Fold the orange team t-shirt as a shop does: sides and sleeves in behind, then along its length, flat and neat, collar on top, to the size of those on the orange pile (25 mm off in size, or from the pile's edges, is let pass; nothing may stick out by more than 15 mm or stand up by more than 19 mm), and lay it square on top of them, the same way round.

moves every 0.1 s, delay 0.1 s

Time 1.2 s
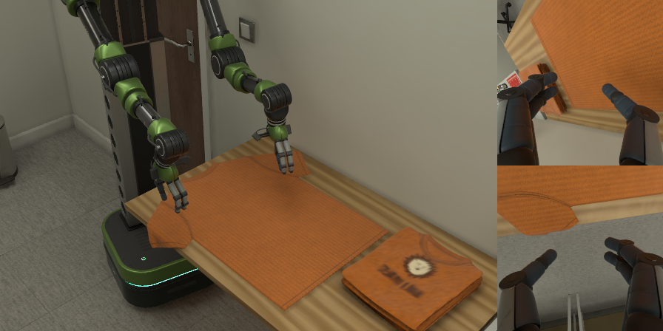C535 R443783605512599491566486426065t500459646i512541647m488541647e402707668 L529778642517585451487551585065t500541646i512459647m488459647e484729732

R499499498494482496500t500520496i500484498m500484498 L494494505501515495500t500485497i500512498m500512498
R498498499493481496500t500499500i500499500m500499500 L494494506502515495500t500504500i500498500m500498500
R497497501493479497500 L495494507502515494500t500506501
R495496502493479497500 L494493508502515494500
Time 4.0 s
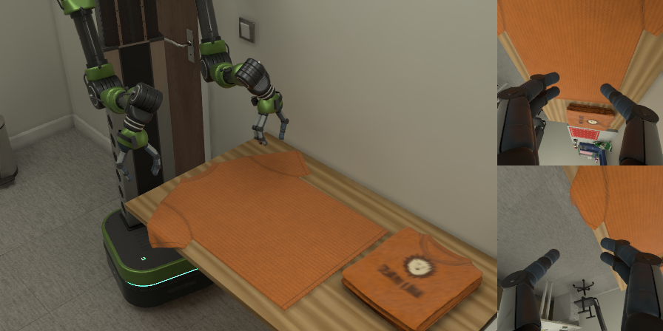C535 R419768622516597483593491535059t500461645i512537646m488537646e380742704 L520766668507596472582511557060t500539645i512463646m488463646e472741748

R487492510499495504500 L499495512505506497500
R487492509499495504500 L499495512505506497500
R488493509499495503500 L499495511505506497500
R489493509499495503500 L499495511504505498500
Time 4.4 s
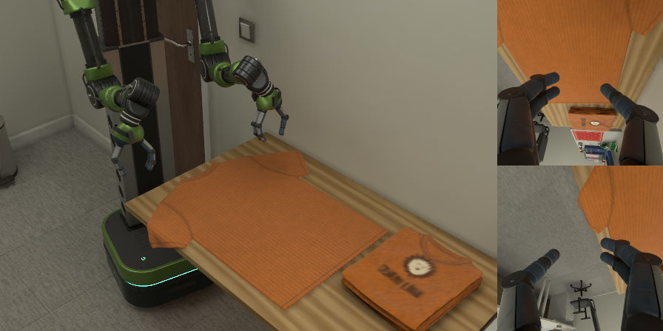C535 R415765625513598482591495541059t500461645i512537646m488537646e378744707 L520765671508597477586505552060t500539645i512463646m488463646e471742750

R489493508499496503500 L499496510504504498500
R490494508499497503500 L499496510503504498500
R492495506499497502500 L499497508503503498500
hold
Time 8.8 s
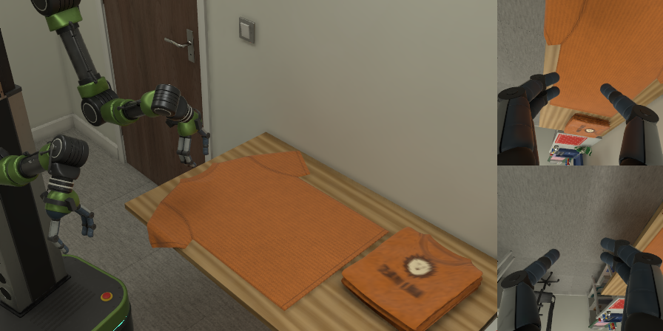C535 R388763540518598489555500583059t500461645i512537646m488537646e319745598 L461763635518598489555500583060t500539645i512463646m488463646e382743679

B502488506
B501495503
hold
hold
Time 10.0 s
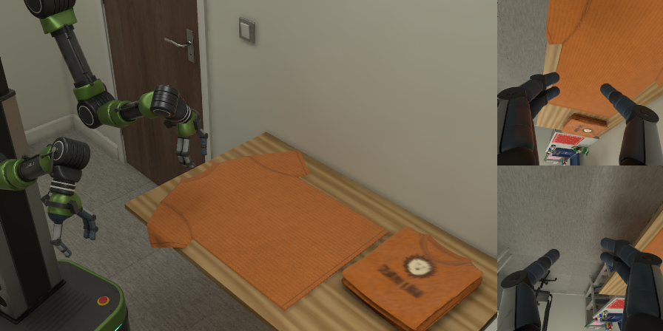C535 R392762537518598489552500585059t500461645i512537646m488537646e319745591 L461763634518598489552500585060t500539645i512463646m488463646e379743674

B519477527
B524473532
B527469537
B530465542
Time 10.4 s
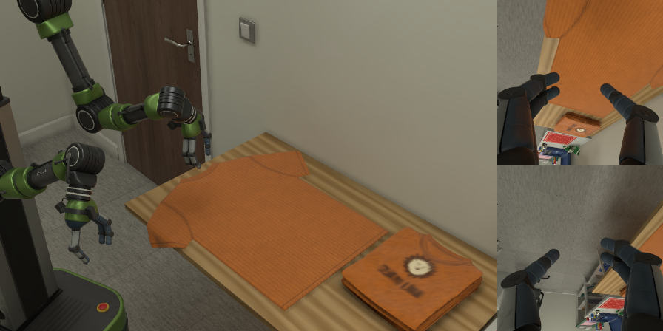C535 R405763531519598491544500590059t500461645i512537646m488537646e327745579 L465763634519598491544500590060t500539645i512463646m488463646e380743667

B534462547
B537459551
B539456554
B542453557
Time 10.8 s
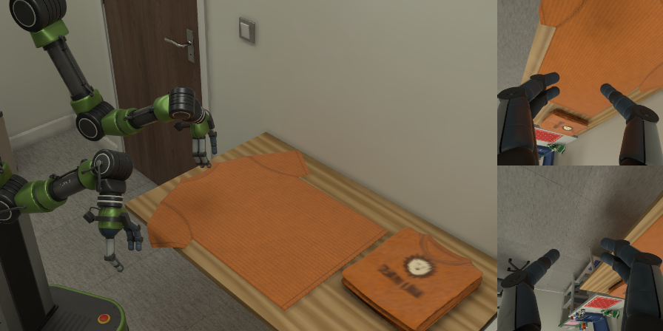C535 R427763525520598494531500595059t500461645i512537646m488537646e342745562 L472763635520598494530500595060t500539645i512463646m488463646e382743656

B544451559
B545449561
B547448564
B548448565
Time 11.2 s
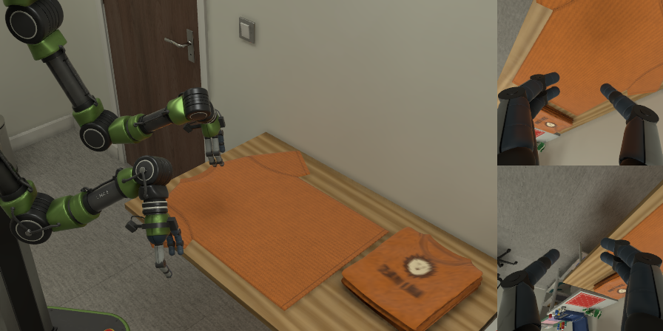C535 R456763521521598498512500599059t500461645i512537646m488537646e365745542 L479763638521598498512500599060t500539645i512463646m488463646e388743642

B549447565
B549447565
B548447565
B547448564
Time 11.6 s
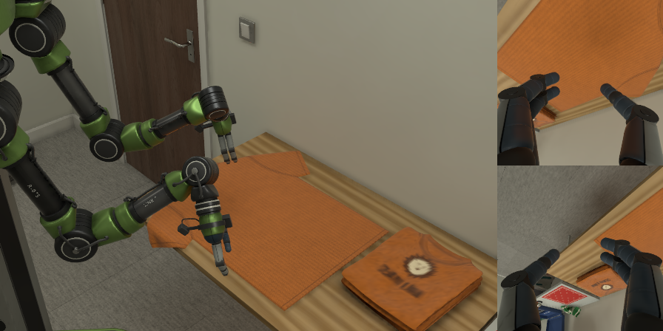C535 R488763523521598502492500600059t500461645i512537646m488537646e395745526 L488763642521598502492500600060t500539645i512463646m488463646e397743628

B546449563
B545451561
B543453558
B540455555
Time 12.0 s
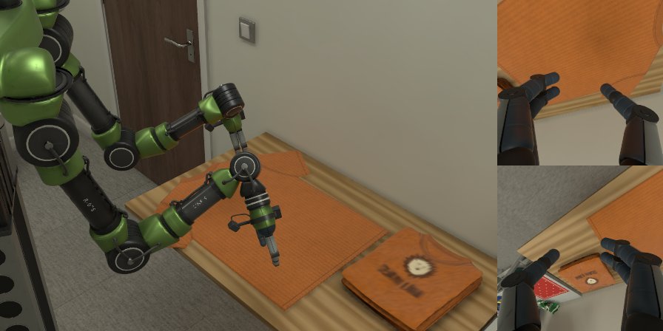C535 R518763531520598506473500596059t500461645i512537646m488537646e426745516 L494763648520598506473500596060t500539645i512463646m488463646e408743617

B538458552
B535461548
B531464543
B528467539
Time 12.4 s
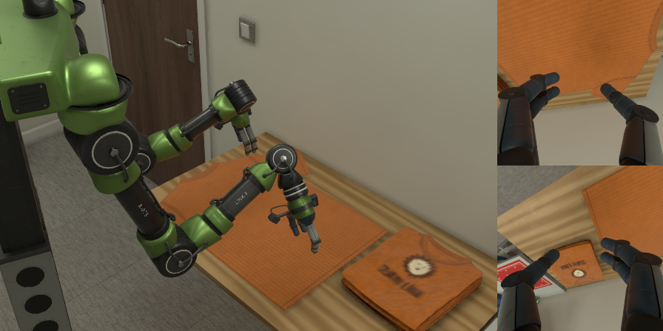C535 R540763542519598509459500591059t500461645i512537646m488537646e452745512 L499763654519598509459500591060t500539645i512463646m488463646e418743609

B525471534
B521476529
B516481524
B512485518
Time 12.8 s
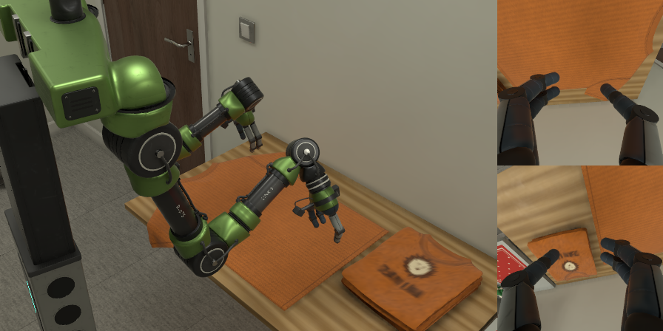C535 R554763550518598511450500587059t500461645i512537646m488537646e470745512 L501763657518598511450500586060t500539645i512463646m488463646e426743605

B509489512
B505494506
B503498503
B508500504
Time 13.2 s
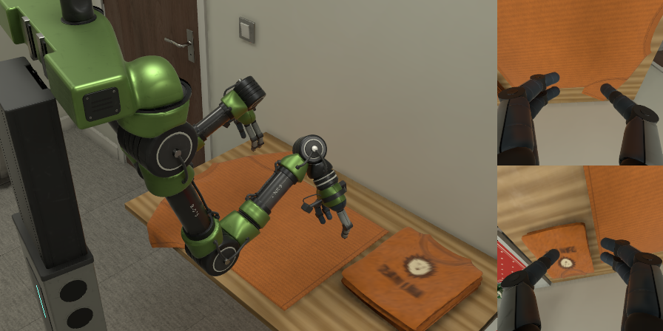C535 R557763553518598511447500585059t500461645i512537646m488537646e477745513 L502763659517598511447500585060t500539645i512463646m488463646e429743604

B518499508
B528498513
B537497517
B543497519
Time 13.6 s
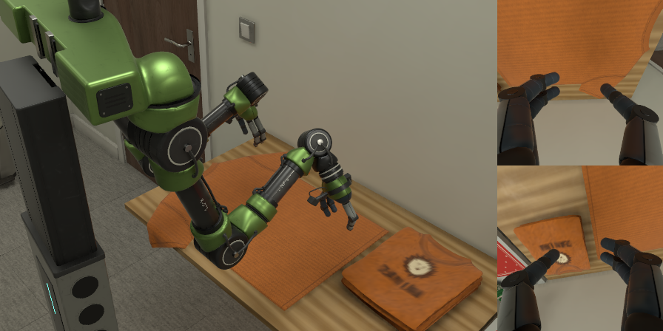C535 R562762560518598512445500584059t500461645i512537646m488537646e484745518 L504762664518598512445500584060t500539645i512463646m488463646e434743608

B547496521
B550496523
B550496523
B548497522
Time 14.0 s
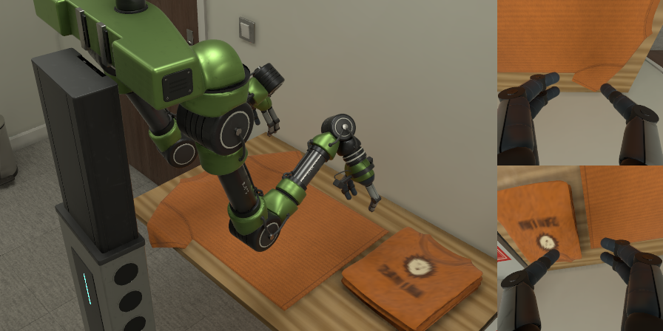C535 R581763583516598513439500579059t500461645i512537646m488537646e503745533 L516763683516598513439500579060t500539645i512463646m488463646e447743619

B545497521
B541497519
B534497516
B525498511
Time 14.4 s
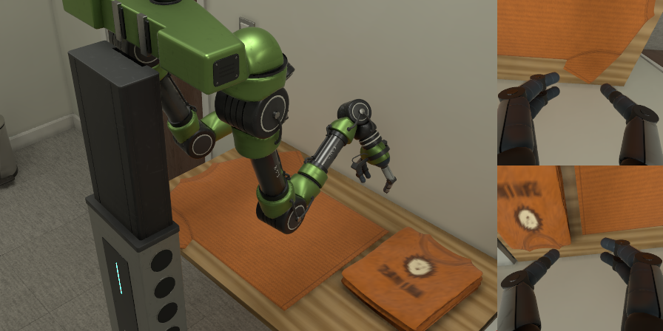C535 R593763601516598514435500576059t500461645i512537646m488537646e520745548 L522763697515598514435500576060t500539645i512463646m488463646e459743631

B516499507
hold
hold
hold
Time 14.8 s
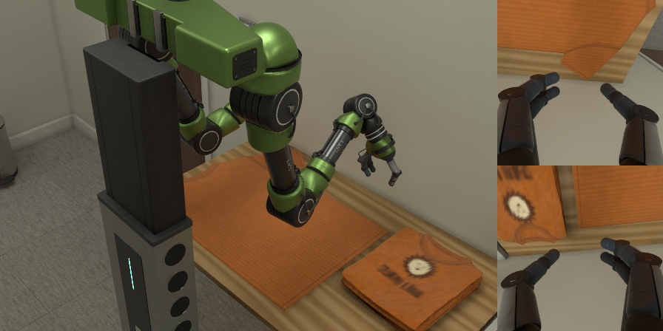C535 R598763609515598514433500574059t500461645i512537646m488537646e526745554 L525763703515598514433500574060t500539645i512463646m488463646e463743635

hold
hold
hold
hold
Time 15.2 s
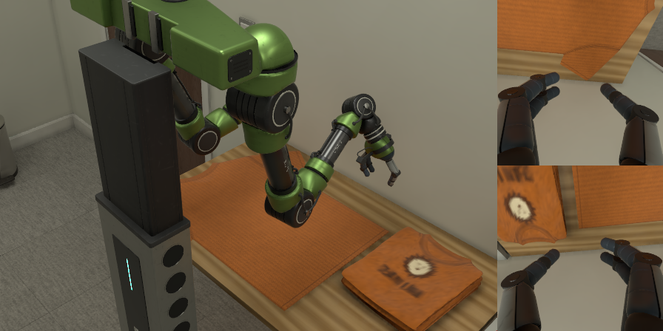C535 R598763608515598514433500574059t500461645i512537646m488537646e527745554 L525763702515598514433500574060t500539645i512463646m488463646e463743635

hold
hold
hold
R499503499e501503501 L499503499e501503501
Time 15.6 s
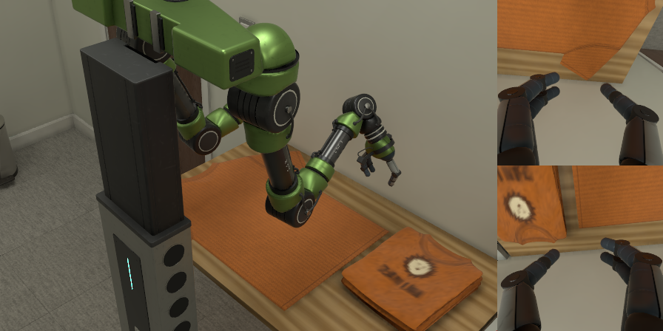C535 R598763608515598514433500574059t500461645i512537646m488537646e527745554 L525763702515598514433500574060t500539645i512463646m488463646e463743635

R500510500e501510501 L500510500e501510501
R500519500e501518501 L500519500e501518501
R500526500e500524500 L500527500e500524500
R499532499e499527499 L499532499e499527500
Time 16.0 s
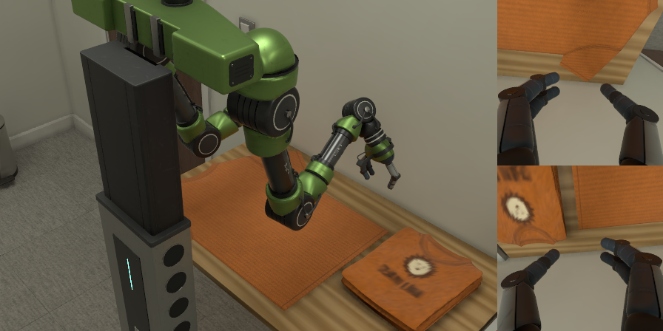C535 R598767609515598514433500574059t500461645i512537646m488537646e527748554 L525767703515598514433500574060t500539645i512463646m488463646e463745635

R499531499e500528500 L499531499e500528500
R499530499e500528500 L499530499e500528500
R499528499e501528501 L499528499e501528501
R500527499e501528501 L499527499e501528501
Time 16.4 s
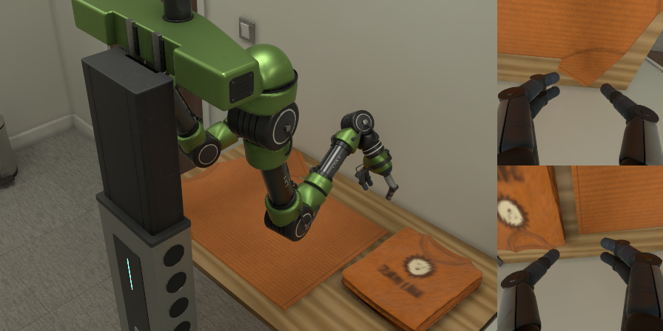C535 R598776608515598514433500574059t500461645i512537646m488537646e526757554 L525776702515598514433500574060t500539645i512463646m488463646e463754635

R500527500e501528501 L499527499e501528501
R500527500e501528501 L499527499e501528501
R499527500e501528501 L499527499e501528501
R499527499e501528501 L499527499e501528501
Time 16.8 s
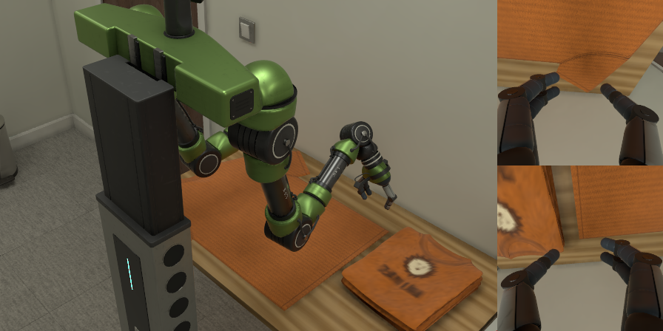C535 R598786609515598514433500574059t500461645i512537646m488537646e526766554 L525786702515598514433500574060t500539645i512463646m488463646e463763635

R499524499e502528502 L499524500e502527502
R499517499e502523503 L500518500e503523502
hold
hold
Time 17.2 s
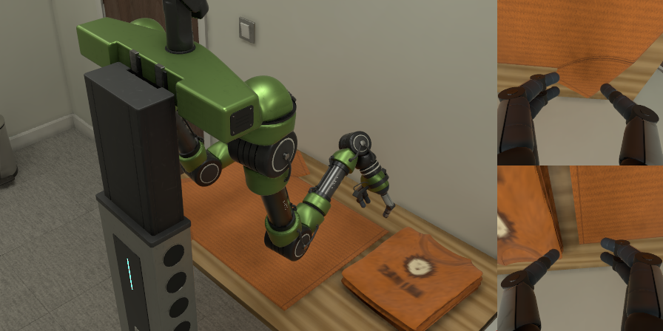C535 R598793609515598514433500574059t500461645i512537646m488537646e526775554 L525794703515598514433500574060t500539645i512463646m488463646e463772635

R499501499 L499500499
hold
hold
hold
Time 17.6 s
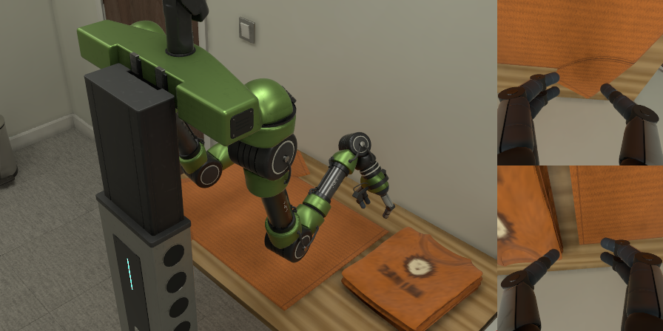C535 R598794608515598514433500574059t500461645i512537646m488537646e527776554 L525794702515598514433500574060t500539645i512463646m488463646e463774635

R501502505 L503502506
R502504510499500501500 L507504512
R504507516498500502500 L511506518499500500500
R505509520498500503500 L514509522
R505511522498500503500 L516511525499500500500
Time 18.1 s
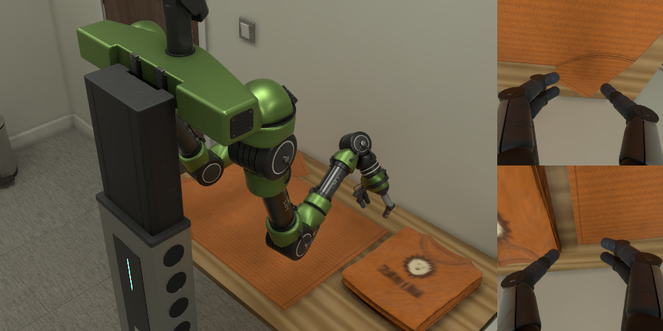C535 R599795611515598513433500574059t500461645i512537646m488537646e528776556 L527795705515598514433500574060t500539645i512463646m488463646e465773637

R505514523498499503500 L517514527499500500500
R505517522498499504500 L518516528
R505519522497499504500 L518519527499500499500
R505522520497500504500 L518522526499500499500
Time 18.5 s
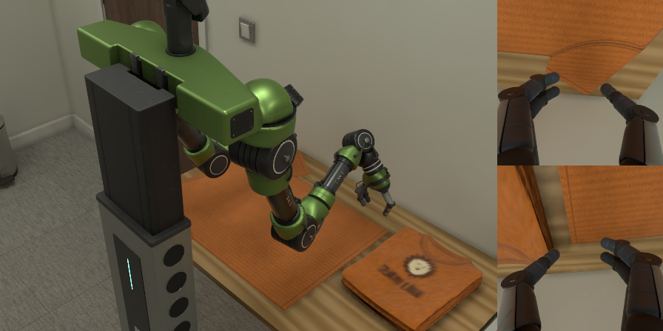C535 R601800618511599511433499574059t500461645i512537646m488537646e532773562 L533800714515598512433501574060t500539645i512463646m488463646e471769643

R506524518497500504500 L518524525498500499500
R505526514497500504500 L518526524
R505527511497500504500 L517526522499500500500
R504527509 L516526518
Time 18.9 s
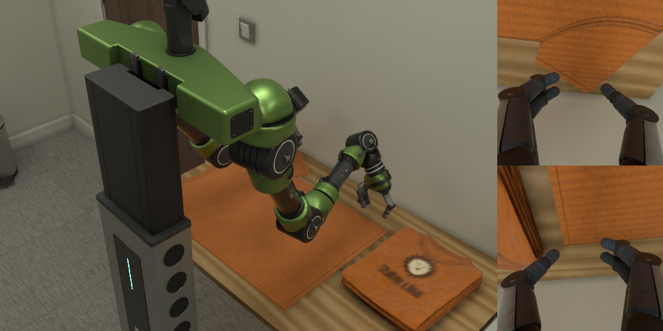C535 R602806624506600507433499574059t500461645i512537646m488537646e535770567 L538807722515598510433502574060t500539645i512463646m488463646e476764649

R504527506499500502500 L514526515499500500500
R503527504 L513526512
R502526502 L511525511
R501525501 L509524508
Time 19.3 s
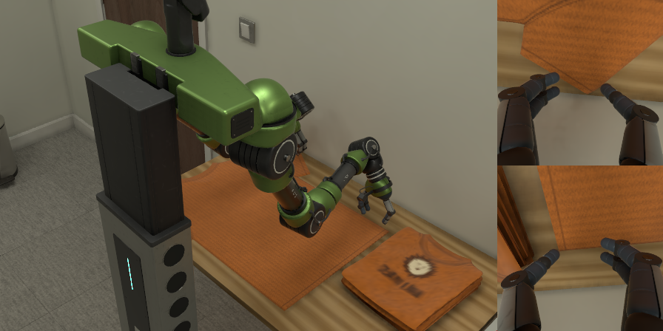C535 R604817627503600505433498574059t500461645i512537646m488537646e537768570 L544817728515599509433503574060t500539645i512463646m488463646e481758654

R501522500 L507521506
R500515499 L504514503
hold
L500502500
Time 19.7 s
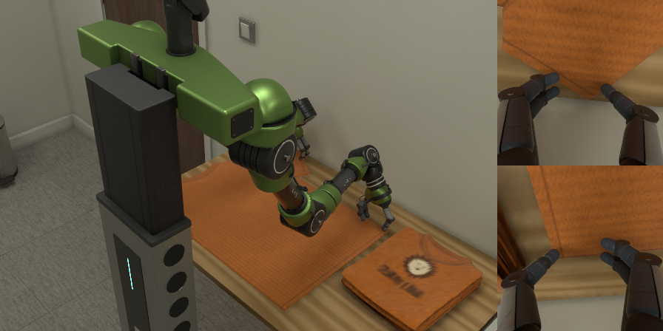C535 R605824628503600505433498574059t500461645i512537646m488537646e537768570 L547824731515599509433504574060t500539645i512463646m488463646e485753658

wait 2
L499499499
hold
R500500500 L499500499
R500502500 L499502499
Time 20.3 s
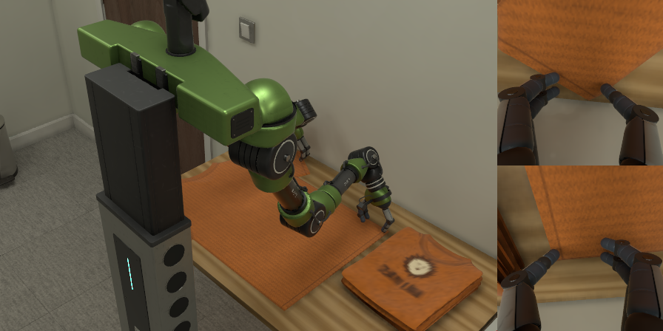C535 R605825628503600505433498574059t500461645i512537646m488537646e537768570 L547825731515598509433504574060t500539645i512463646m488463646e486752658

R499503499 L499503499
R499503499 L499503499
R499503499 L499503499
R499503499 L499503499
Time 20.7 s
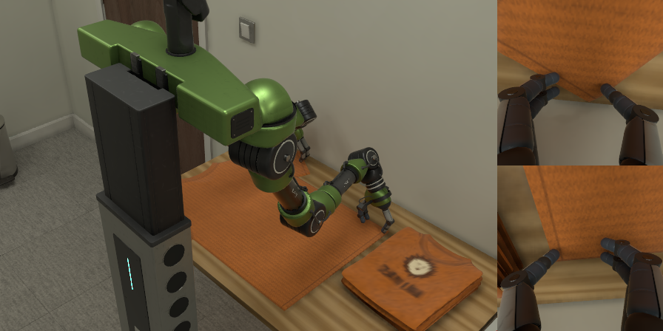C535 R605826628503600505433498574059t500461645i512537646m488537646e537768570 L547826731515599509433504574060t500539645i512463646m488463646e486752658

hold
R500501499
hold
hold
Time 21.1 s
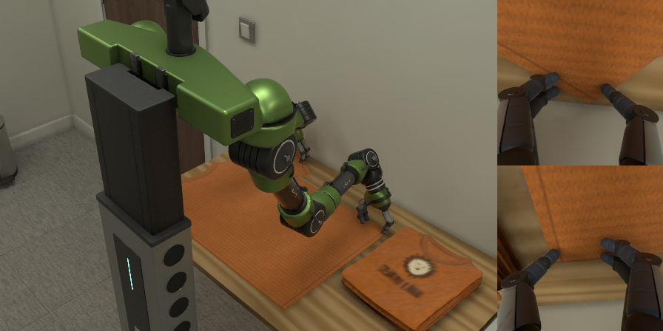C535 R605827628503600505433498574059t500461645i512537646m488537646e537768570 L547827731515598509433503574060t500539645i512462646m488463646e486752658

hold
hold
R499501500 L499501499i500499501
R499502500 L499502499
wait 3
R498502500t500504500i500496500m500496500 Lt500496500i500504500m500504500
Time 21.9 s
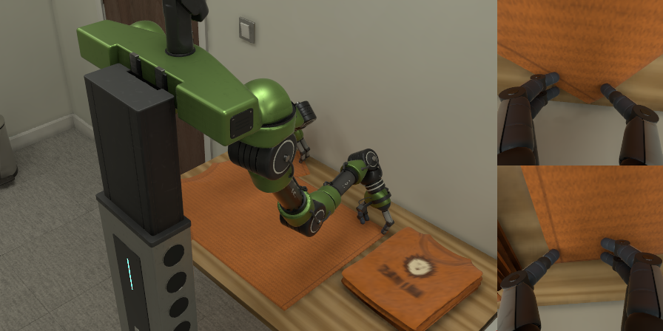C535 R605827628503600505433499574060t500461645i512537646m488537646e537768570 L547827731515598509433504574060t500539645i512462647m488463646e486751659

R497502501t500505500i500495500m500495500 L498502498t500495500i500505500m500505500
L498502497
R496502502t500505500i500495500m500495500 L497502497t500495500i500505500m500505500
R496502502t500505500m500495500 L497502497t500495500i500505500m500505500
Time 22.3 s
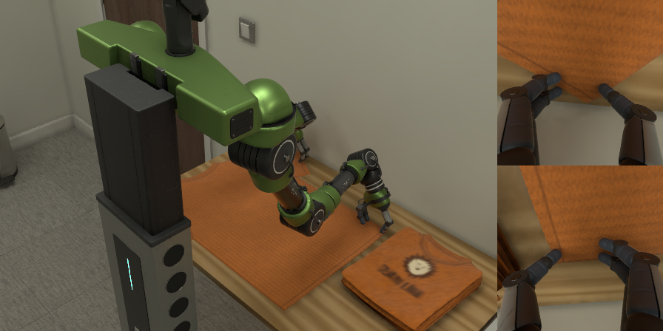C535 R604827628503600505433499574053t500464645i512535646m488534646e537768570 L547827731515598509433504574053t500535645i512465647m488466646e486752658

R495502502i500495500m500495500 L497502497t500495500i500505500
R495502502t500504500m500495500 L497502497t500495500i500505500m500505500
R495502502t500504500i500496500m500495500 L497502497t500495500i500505500m500505500
R495502502t500504500i500496500m500495500 L496502496t500495500i500505500
